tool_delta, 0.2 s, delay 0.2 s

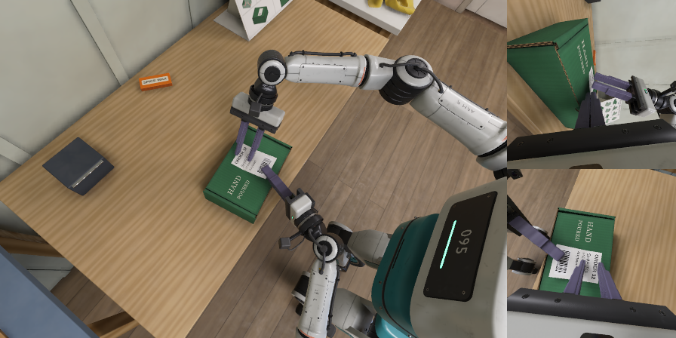R 30 646 323, -18 91 -38, -89 1 45, 30. L 95 648 269, -53 21 82, -22 -97 11, 0. Base. Camera 743, 8 92 39, 100 -9 0

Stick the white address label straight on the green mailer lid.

R497500507501499500501 L499503499500500500513 B500500500
